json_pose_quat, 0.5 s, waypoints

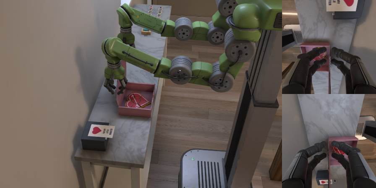R 586 -150 198, 1 10 -100, -100 4 0, 12, tips 18 -13 147, 18 14 147, -18 14 147, -18 -15 146. L 594 134 198, 0 -10 -100, 100 -4 1, 12, tips 18 14 146, 18 -14 147, -18 -15 147, -18 15 147. Base. Camera 353 1304 1154, 8 -77 -64, -99 -10 0
{"right": {"position": [0.586, -0.150, 0.198], "rotation": [0.035, -0.692, 0.721, 0.032], "gripper": 0.012, "thumb": [0.018, -0.013, 0.147], "index": [0.018, 0.014, 0.147], "middle": [-0.018, 0.014, 0.147], "ring": [-0.018, -0.015, 0.146]}, "left": {"position": [0.594, 0.134, 0.198], "rotation": [0.035, 0.719, 0.693, -0.032], "gripper": 0.012, "thumb": [0.018, 0.014, 0.146], "index": [0.018, -0.014, 0.147], "middle": [-0.018, -0.015, 0.147], "ring": [-0.018, 0.015, 0.147]}, "base": [0.000, 0.000, 0.000]}

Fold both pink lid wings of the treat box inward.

{"right": {"position": [0.586, -0.149, 0.192], "rotation": [0.036, -0.692, 0.721, 0.032], "gripper": 0.000, "thumb": [0.018, -0.004, 0.147], "index": [0.018, 0.005, 0.147], "middle": [-0.018, 0.005, 0.147], "ring": [-0.018, -0.006, 0.147]}, "left": {"position": [0.594, 0.134, 0.192], "rotation": [0.036, 0.718, 0.694, -0.031], "gripper": 0.000, "thumb": [0.018, 0.004, 0.146], "index": [0.018, -0.005, 0.147], "middle": [-0.018, -0.005, 0.147], "ring": [-0.018, 0.004, 0.147]}}
